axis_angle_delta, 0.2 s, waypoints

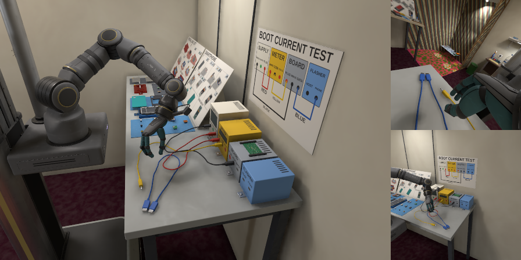R 350 -187 88, 4 -33 -94, -95 -31 7, 19, tips 13 24 105, 18 55 106, 3 55 106. Base. Camera 307 -847 541, 22 84 -49, 97 -24 2

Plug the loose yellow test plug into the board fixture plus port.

position: -4.3 -1.4 -1.6; rotation: 0.03 0.02 -1.00 12.0; thumb: 0.0 0.0 0.0; index: 0.0 0.1 0.0; middle: 0.0 0.0 0.0
base: 0.0 0.0 0.0
